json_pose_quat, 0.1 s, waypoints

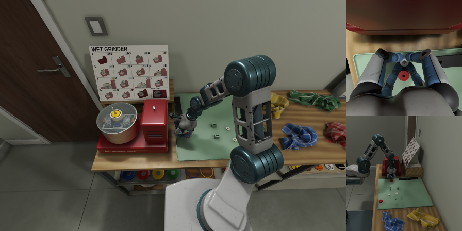R 463 120 40, -1 32 -95, 69 -68 -23, 16, tips 0 -17 156, 17 0 156, 0 18 156, -18 0 156. Base. Camera 16 163 775, 62 0 -79, -1 -100 0
{"arm": {"position": [0.463, 0.120, 0.040], "rotation": [0.150, -0.916, -0.368, -0.055], "gripper": 0.016, "thumb": [0.000, -0.017, 0.156], "index": [0.017, 0.000, 0.156], "middle": [0.000, 0.018, 0.156], "ring": [-0.018, 0.000, 0.156]}, "base": [0.000, 0.000, 0.000]}

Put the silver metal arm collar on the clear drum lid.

{"arm": {"position": [0.463, 0.120, 0.060], "rotation": [0.150, -0.916, -0.368, -0.054], "gripper": 0.002, "thumb": [0.000, -0.004, 0.149], "index": [-0.004, 0.000, 0.144], "middle": [0.000, -0.004, 0.143], "ring": [0.003, 0.000, 0.144]}, "base": [0.000, 0.000, 0.001]}
